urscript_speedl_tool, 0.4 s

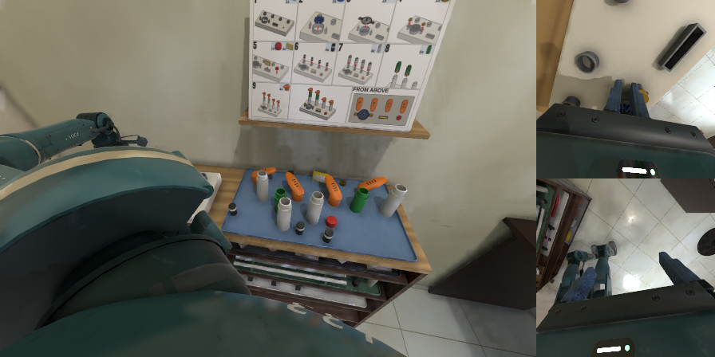R 427 271 -194, 0 100 0, 65 0 -76, 110. L -472 437 486, 1 100 0, 23 0 -97, 15. Base. Head 49 41. Camera 528, 0 66 75, 100 0 0

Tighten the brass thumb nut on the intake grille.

speedl(in_tool([0.000, 0.000, 0.000, 0.00, 0.00, 0.00]), a=5) # right
rq_move(0) # right
speedl(in_tool([0.001, 0.001, -0.001, 0.00, 0.01, 2.00]), a=5) # left
rq_move(219) # left
set_base([0.000, 0.000, 0.002])
set_head([0.00, 0.00])
